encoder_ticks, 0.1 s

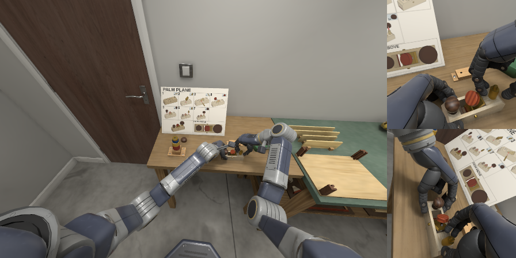R joints 2 39 16 76 24 -98 -61, 565 -205 59, -1 1 -100, 62 78 0, 22, tips 14 29 125, 24 65 126, 6 65 125, -10 41 65, -22 39 59. L joints -10 33 -34 74 6 -55 61, 563 -123 28, 5 -53 -85, -100 -8 -1, 32, tips 15 -23 124, 23 -69 125, 6 -70 125, -10 -43 56, -22 -42 51. Torso joints 619. Base. Head 6 43. Camera 117 7 625, 72 8 -68, 11 -99 0
2075,2489,2228,2908,2325,937,1357,22,14,29,125,24,65,126,6,65,125,-10,41,65,-22,39,59,1932,2422,1661,2886,2119,1425,2747,32,15,-23,124,23,-69,125,6,-70,125,-10,-43,56,-22,-42,51,619,0,0,2048,2117,2538

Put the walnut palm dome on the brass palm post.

2076,2489,2227,2908,2328,936,1349,21,14,29,125,24,65,126,6,66,125,-10,41,66,-21,39,59,1933,2421,1661,2883,2120,1426,2744,17,15,-56,113,22,-53,120,5,-54,118,-10,-43,56,-22,-42,51,619,0,0,2048,2116,2538
